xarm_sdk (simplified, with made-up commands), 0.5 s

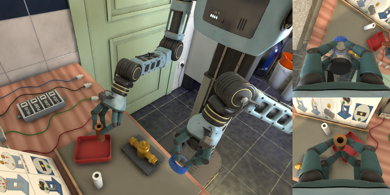R 582 -89 152, 65 18 -74, 26 -97 0, 21, tips 19 -20 130, 19 17 131, -19 5 130, -19 -5 130. L 480 181 221, 42 -6 -91, 36 -91 23, 15, tips 19 14 131, 19 -17 130, -19 -19 131, -19 17 130. Base. Camera 763 298 688, -51 -52 -68, -75 66 7
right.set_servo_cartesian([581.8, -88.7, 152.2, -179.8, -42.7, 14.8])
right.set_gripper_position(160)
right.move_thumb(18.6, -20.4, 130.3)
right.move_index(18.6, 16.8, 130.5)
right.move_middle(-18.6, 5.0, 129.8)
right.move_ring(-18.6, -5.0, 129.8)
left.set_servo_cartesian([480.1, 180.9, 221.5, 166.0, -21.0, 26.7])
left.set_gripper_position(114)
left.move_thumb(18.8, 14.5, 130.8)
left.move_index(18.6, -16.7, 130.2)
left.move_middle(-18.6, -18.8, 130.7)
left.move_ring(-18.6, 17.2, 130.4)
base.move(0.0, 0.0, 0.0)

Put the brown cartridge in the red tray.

right.set_servo_cartesian([600.0, -106.4, 72.7, -180.4, -42.9, 13.3])
right.set_gripper_position(47)
right.move_thumb(18.6, -2.7, 123.6)
right.move_index(18.6, -10.8, 116.6)
right.move_middle(-18.6, -18.9, 114.5)
right.move_ring(-18.6, 18.9, 114.5)
left.set_servo_cartesian([480.0, 181.0, 221.6, 166.0, -21.0, 26.7])
left.set_gripper_position(1)
left.move_thumb(17.9, 5.6, 127.4)
left.move_index(21.6, -4.7, 126.3)
left.move_middle(-15.6, -4.7, 125.7)
left.move_ring(-15.6, 4.1, 125.4)
